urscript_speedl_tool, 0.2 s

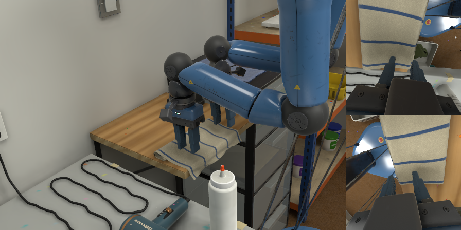R 118 531 1006, 7 100 -6, -76 9 65, 39. L 5 531 875, 5 100 -5, 76 -7 -64, 35. Base. Camera 579, -3 44 90, 100 7 0

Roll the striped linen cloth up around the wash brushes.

speedl(in_tool([-0.124, 0.199, -0.003, -0.42, 0.01, 0.00]), a=5) # right
rq_move(133) # right
speedl(in_tool([-0.126, -0.203, -0.001, 0.38, 0.01, 0.00]), a=5) # left
rq_move(136) # left
set_base([0.000, 0.000, 0.00])
